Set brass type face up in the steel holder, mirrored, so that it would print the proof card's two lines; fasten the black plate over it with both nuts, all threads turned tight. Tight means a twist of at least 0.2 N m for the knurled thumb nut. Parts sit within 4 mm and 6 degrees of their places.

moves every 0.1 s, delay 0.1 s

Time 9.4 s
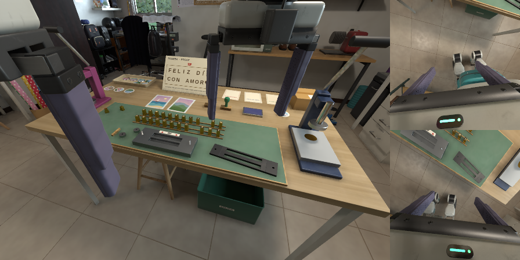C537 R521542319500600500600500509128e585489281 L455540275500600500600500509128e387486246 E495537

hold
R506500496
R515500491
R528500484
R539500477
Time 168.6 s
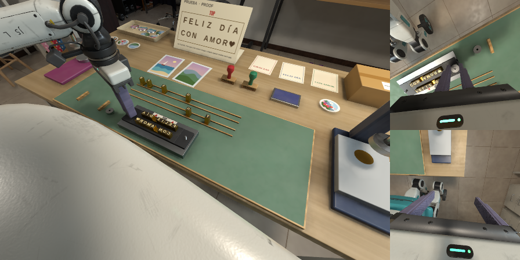C553 R596536226500600500582500443128e609503161 L446592339500600500448500586026e380532304 E535553

L500500500500554500500
L500500500500554500500
L500501500500554500500
Re501500500 L500500500500554500500e500503501
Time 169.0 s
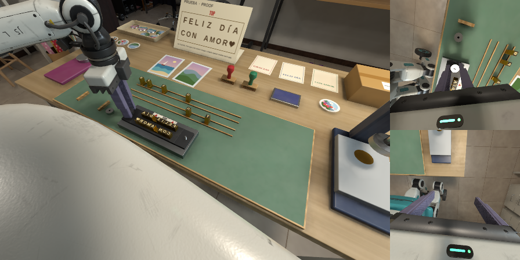C553 R599543226500600500582500443128e611511161 L449599339500600500517500598026e382539304 E535553

L500500500500554500500
L500500500500554500500
L500500500500553500500
L500501500500554500500
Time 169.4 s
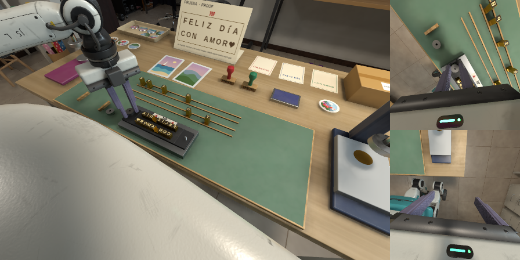C553 R599544226500600500582500443128e611511161 L449600339500600500584500555026e382540304 E535553

L500501500500554500500
L500500500500554500500
L500500500500554500500
L500500500500554500500
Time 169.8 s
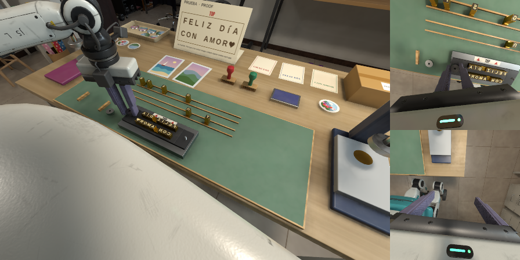C553 R599543226500600500582500443128e611511161 L449600339500600500597500477026e382540304 E535553

L500500500500550500500
Re500499500 L500500500500531500500e500504500
L500500500500511500500
hold
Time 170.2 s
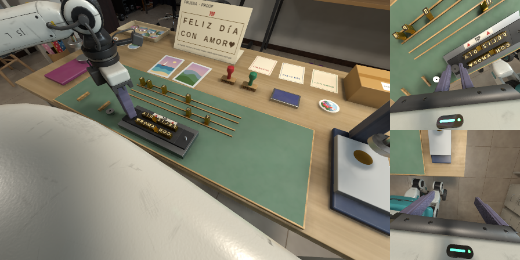C553 R599543226500600500582500443128e611511161 L449600339500600500561500421026e383540304 E535553

hold
L499501500500500500510
L499501500500500500509
hold
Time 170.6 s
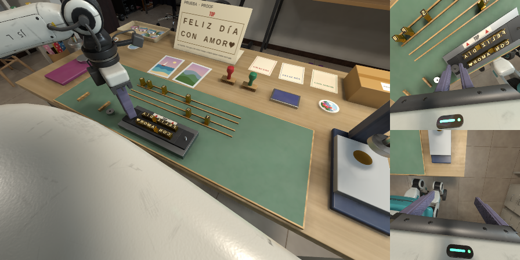C553 R599544226500600500582500443128e611511161 L449600339500600500561500420035e382541304 E535553

L500500500
L501500500500496500500
L501500500500477500500
L500500500500457500500
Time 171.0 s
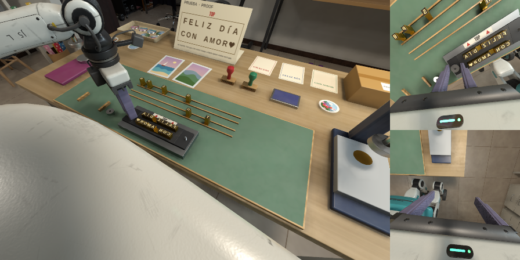C553 R599544226500600500582500443128e611511161 L449600339500600500566500425035e382541304 E535553

L500500499500447500500
L500500499500445500500
L500500500500445500500
L500500500500445500500
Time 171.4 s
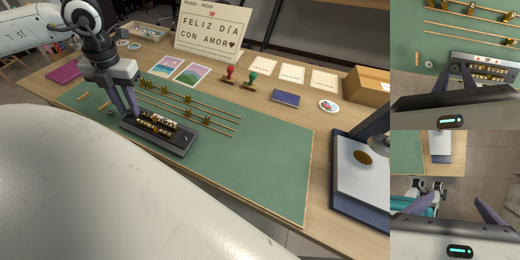C553 R599544226500600500582500443128e611511161 L449600338500600500600500494035e382540304 E535553

L500500500500445500500
L500500500500446500500
L500500500500446500500
L500500500500445500500e499502500
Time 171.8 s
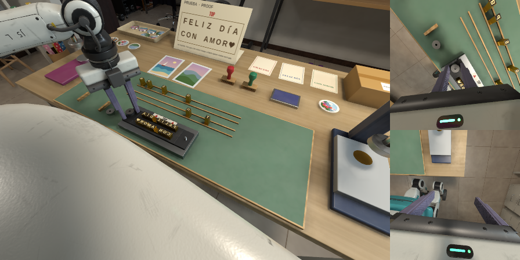C553 R599544226500600500582500443128e611511161 L449600339500600500572500569035e382540304 E535553

L500500500500445500500
L500500500500445500500
L500500500500445500500
L500500500500445500500
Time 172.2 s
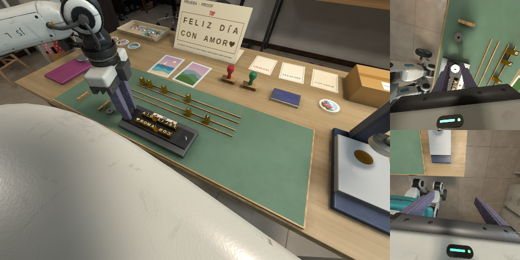C553 R599543226500600500582500443128e611511161 L449599338500600500497500600035e382539304 E535553

L500500500500445500500
L500500501501445500500
Re501500500 L500500500501445500500e500503499
L500500500500446500500
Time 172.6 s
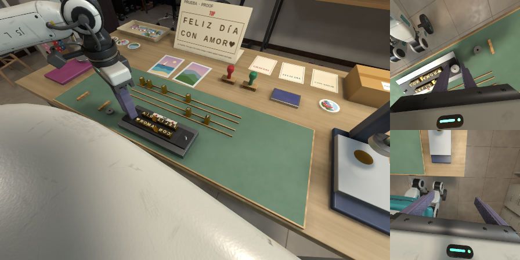C553 R599543226500600500582500443128e611511161 L449600338500600500418500557035e382540304 E535553

L500500500500446500500
L500501499500445500500
L500500500500445500500
L500500500500445500500
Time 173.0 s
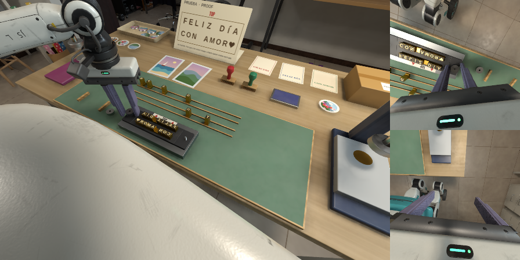C553 R599544226500600500582500443128e611511161 L449600339500600500402500478035e382540304 E535553

L500500500500445500500
L500500500500445500500
L500500500500445500500
L500500500500446500500
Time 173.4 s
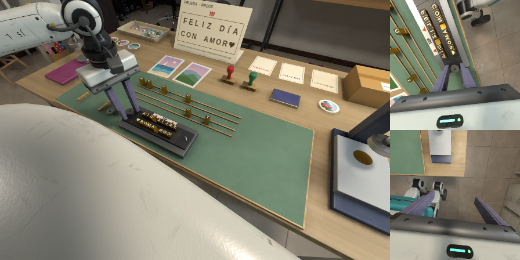C553 R599544226500600500582500443128e611511161 L449600339500600500450500413035e382539304 E535553

L500500500500446500500e500502501
L500500500500449500500
L500500500500468500500
L500500500500489500500
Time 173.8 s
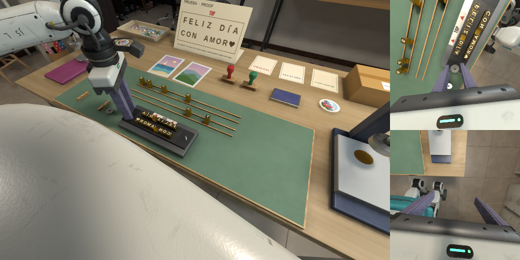C553 R599543226500600500582500443128e611511161 L449600339500600500516500401035e382539304 E535553

hold
L500500500500500500466
hold
hold
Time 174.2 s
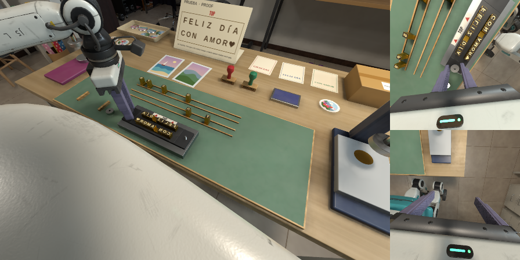C553 R599543226500600500582500443128e611511161 L449600339500600500518500402026e382539304 E535553

hold
L500500500500504500500
L500500500500523500500
L500500500500544500500
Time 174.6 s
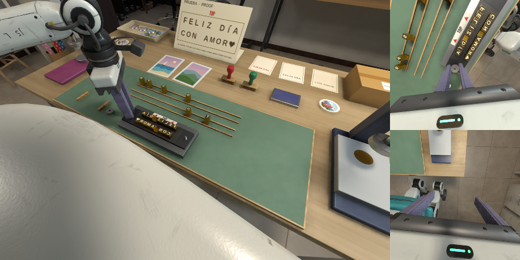C553 R599543226500600500582500443128e611511161 L449600339500600500511500401025e382539304 E535553

L500500500500553500500
L500500499500554500500
L500500499500555500500
Re501500500 L500500499500555500500e501503501
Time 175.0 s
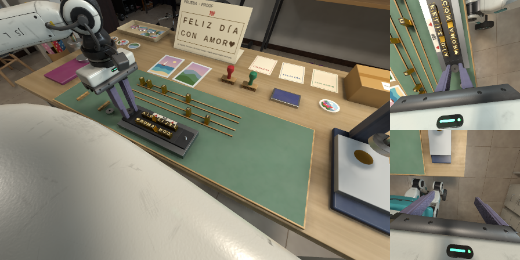C553 R599543226500600500582500443128e611511161 L449600339500600500430500429024e382539303 E535553

L500500499500555500500
L500500499500555500500
L499500499500555500500
L499500499500555500500
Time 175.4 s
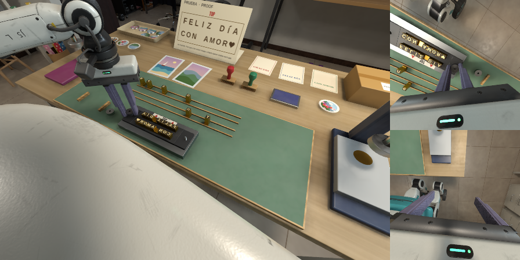C553 R599544226500600500582500443128e612511161 L449600339500600500400500504024e382540304 E535553

L499500499500554500500
L499500499500554500500
L499500499500555500500
L499500499500555500500
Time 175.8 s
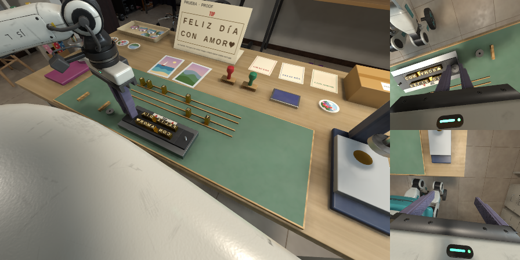C553 R599544226500600500582500443128e612511161 L449600339500600500428500569024e382540304 E535553

L499500499500555500500e500503500
L499500499500555500500
L499500499500555501500
L499500500500555501500
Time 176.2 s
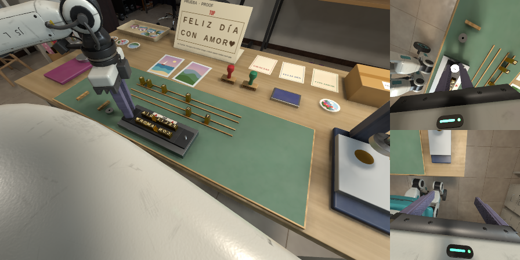C553 R596535226500600500582500443128e609504161 L446592339500600500513500599024e380532304 E535553

L499500500500555500500
L499500500500554500500
L499500500500554500500
L499500500500555500500
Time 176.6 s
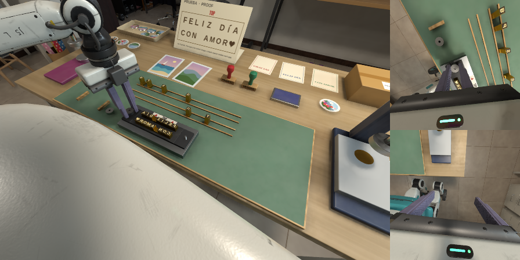C553 R596536226500600500582500443128e609504162 L446592339500600500581500558024e380532304 E535553

L499500500500555500500
L499500500500555500500
Re501500500 L499500500500555500500e500503500
Re499497498 L499500500500555500500
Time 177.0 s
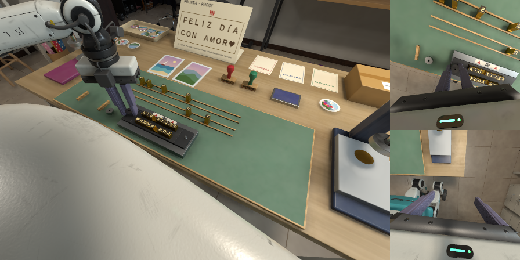C553 R596536226500600500582500443128e609504162 L446592339500600500598500479024e380532304 E535553

L499500500500555500500
L500500500500551500500
L500500500500531500500
L500500500500511500500
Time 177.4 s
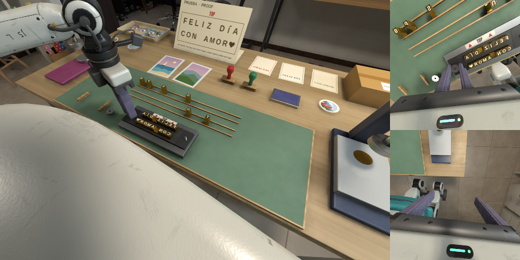C553 R598544226500600500582500443128e611511161 L449600339500600500563500422024e382540304 E535553

hold
hold
L500500500500500500510
hold
hold
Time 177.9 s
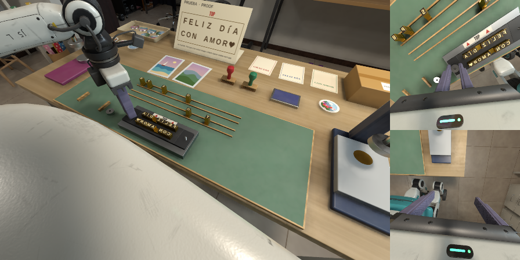C553 R599544226500600500582500443128e611511161 L449600339500600500561500421024e382540304 E535553

hold
L500500500500496500500
L500500500500477500500
L500500500500456500500
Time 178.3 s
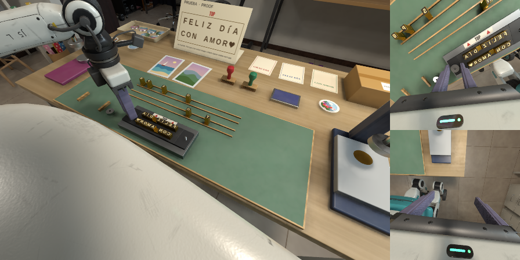C553 R599544226500600500582500443128e611511161 L449600339500600500566500425034e383540304 E535553

L500500500500447500500
Re500500499 L500500500500446500500e499503499
L500500500500445500500
L500500500500445500500
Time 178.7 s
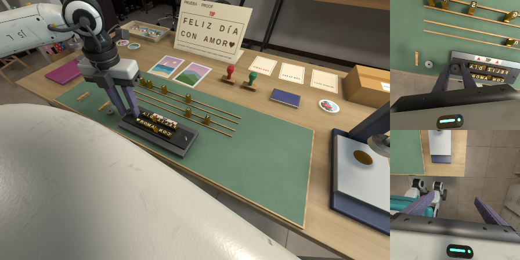C553 R599544226500600500582500443128e611511161 L449600339500600500600500494034e382540304 E535553

L500500500500445500500
L500500500500445500500
L500500500500446500500
L500500500500446500500
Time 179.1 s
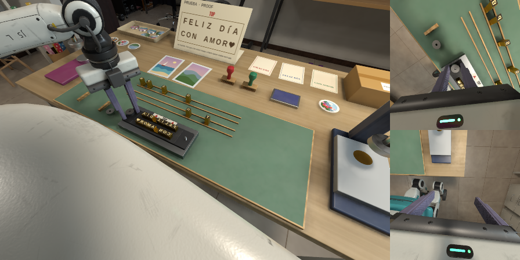C553 R599544226500600500582500443128e611511161 L448600339500600500564500577034e382540304 E535553

L500500500500445500500
L500500500500445500500
L500500500500445500500e499502500
L500500500500445500500
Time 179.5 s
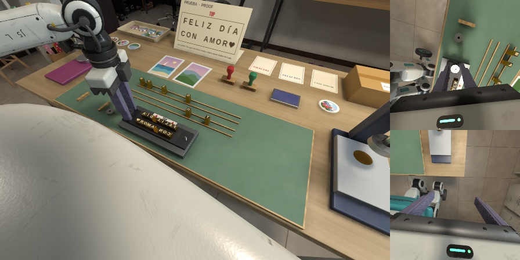C553 R599544226500600500582500443128e611511161 L448600339500600500497500600034e382539304 E535553

L500500500500445500500
L500500500500446500500
L500500500500446500500
L500500500500445501500
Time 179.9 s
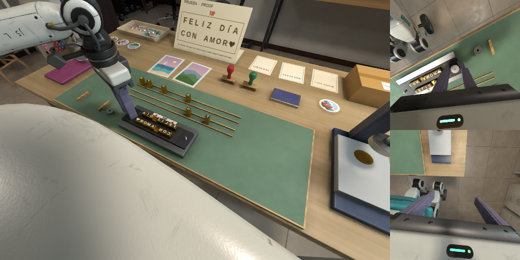C553 R599543226500600500582500443128e611511161 L448600339500600500424501565034e382539303 E535553

L500500500500445501500
Re501500500 L500499500501445500500e500503500
L500500500501445500500
L501500500500446500500
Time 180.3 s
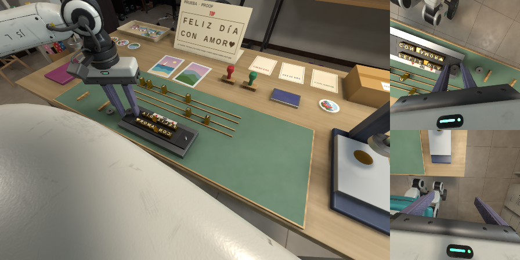C553 R598543226500600500582500443128e611511161 L448600339500600500401500488034e382540303 E535553

L500501500499446500500
L500500500500445500500
L500499500500445500500
L500499500500445500500
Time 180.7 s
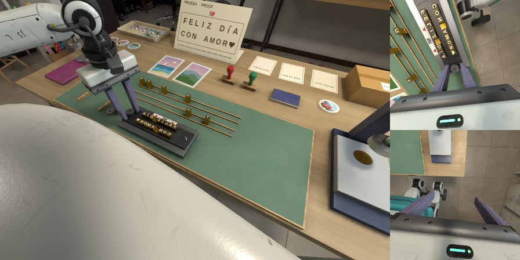C553 R599544226500600500582500443128e611511161 L449600339500600500450500413034e382540304 E535553

L500500500500445500500
L500500500500449500500
L500500500500469500500
L500500500500489500500
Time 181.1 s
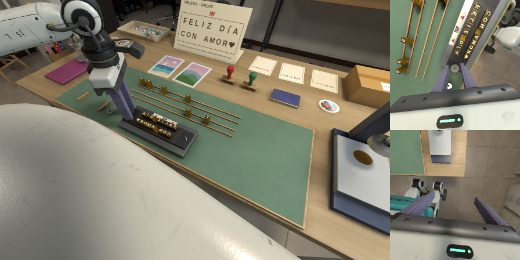C553 R599544226500600500582500443128e611511161 L448600339500600500516500401034e382539303 E535553

hold
L500500500500500500466
hold
hold
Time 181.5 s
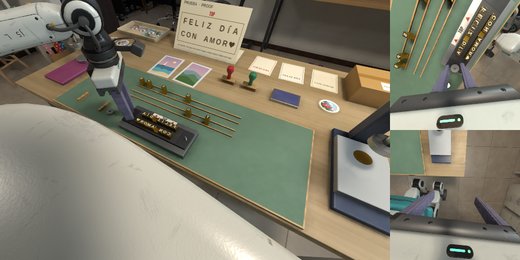C553 R599544226500600500582500443128e611511161 L448600339500600500518500402034e382539303 E535553

hold
L500500500500504500500
L500500500500524500500e501503502
L500500500500544500500
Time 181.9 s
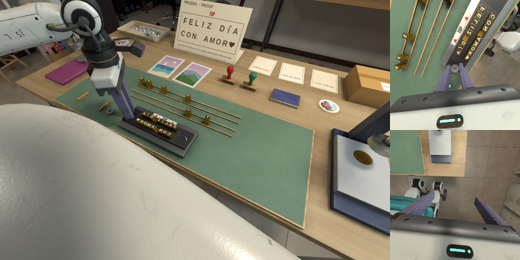C553 R599544226500600500582500443128e611511161 L448600339500600500511500401026e382539303 E535553

L500500500500553500500
L500500499500554500500
L500500499500555500500
L500500499500555500500
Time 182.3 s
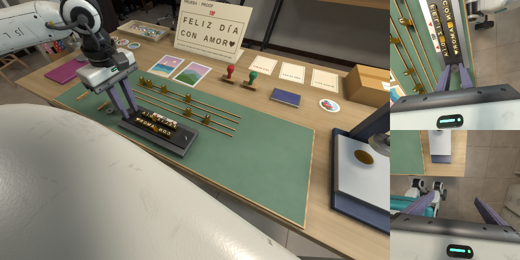C553 R599543226500600500582500443128e611511161 L449600339500600500430500429026e382539303 E535553

L500500499500555500500
L500500499500555500500
L500500499500555500500
Re501500500 L499500499500555500500e500503500
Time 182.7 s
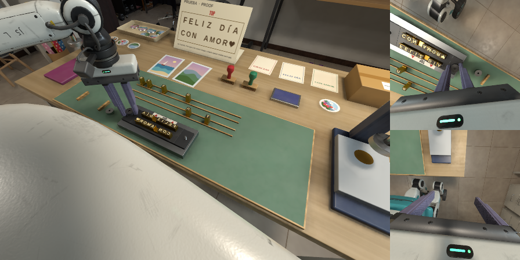C553 R599543226500600500582500443128e611511161 L449600339500600500400500504026e382539304 E535553

L499500499500554500500
L499500499500554500500
L499500499500555500500
L499500499500555500500
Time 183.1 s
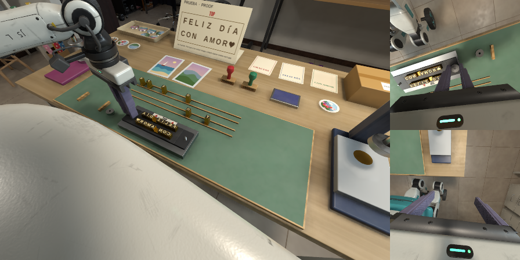C553 R599544226500600500582500443128e611511161 L449600339500600500428500569026e382540304 E535553

L499500499500555500500
L498500499500555500500
L498500499500555501500
L498500500500554501500
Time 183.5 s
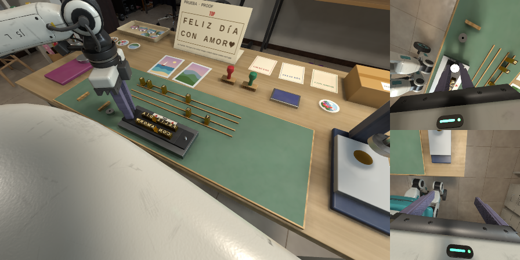C553 R599544226500600500582500443128e611511161 L449600339501600500502500600026e382539303 E535553

Re500500499 L498500500500554500500e500503500
L498500500500555500500
L499500500500555500500
L499500500501554500500
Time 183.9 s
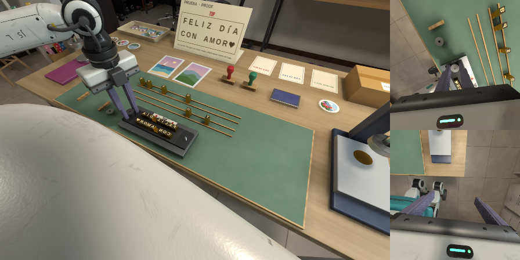C553 R599544226500600500582500443128e611511161 L449600338501600499582500558026e382540304 E535553

L499500500501554500500
L499500500500555500500
L499500500500555500500
L499500501500555500500
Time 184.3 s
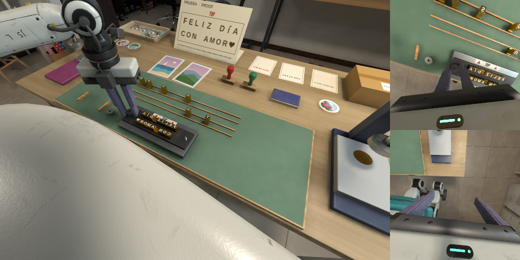C553 R599544226500600500582500443128e611511161 L449600338500600500599500489026e382540304 E535553

L499500500500555500500
L500500500500551500500e500503500
L500500500500532500500
hold
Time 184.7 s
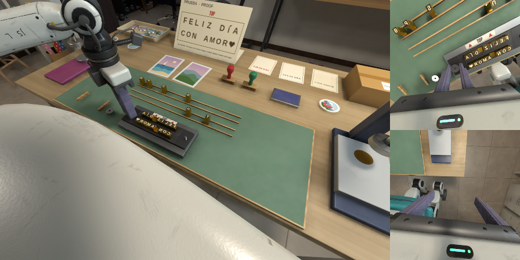C553 R599543226500600500582500443128e611511161 L448600338500600500562500422026e382540304 E535553

hold
hold
L500500500500500500510
L500500500500500500508
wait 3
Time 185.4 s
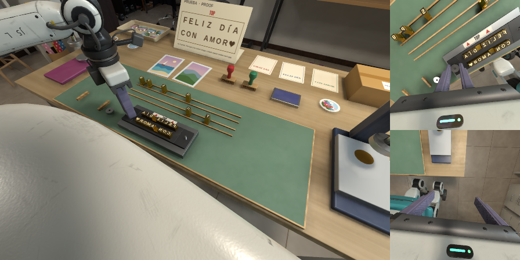C553 R596535226500600500582500443128e609503161 L446592339500600500561500421034e380532304 E535553

hold
L500500500500496500500
L500500500500477500500
L500500500500457500500
